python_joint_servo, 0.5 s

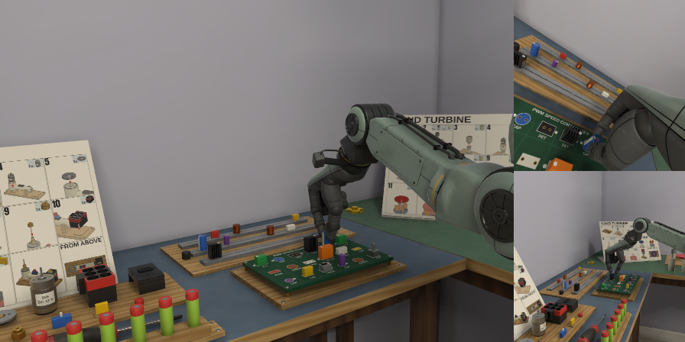R joints 38 7 102 2 -71 -2, 531 -319 811, 2 -1 -100, 81 -58 2, 3, tips 20 40 148, 22 69 150, 8 54 77, -14 52 69. Torso joints 645. Base. Camera 130 513 1104, 56 -81 -18, -83 -56 -4
arm.servo_j([0.661, 0.131, 1.773, 0.027, -1.237, -0.034])
arm.gripper.move(0.003)
arm.move_thumb(0.020, 0.040, 0.148)
arm.move_index(0.022, 0.069, 0.150)
arm.move_middle(0.008, 0.054, 0.077)
arm.move_ring(-0.014, 0.052, 0.069)
torso.move(0.645)
base.move(0.000, 0.000, 0.000)

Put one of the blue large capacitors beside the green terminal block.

arm.servo_j([0.660, 0.130, 1.711, 0.027, -1.179, -0.035])
arm.gripper.move(0.000)
arm.move_thumb(0.025, 0.080, 0.128)
arm.move_index(0.030, 0.029, 0.127)
arm.move_middle(0.008, 0.054, 0.076)
arm.move_ring(-0.014, 0.052, 0.068)
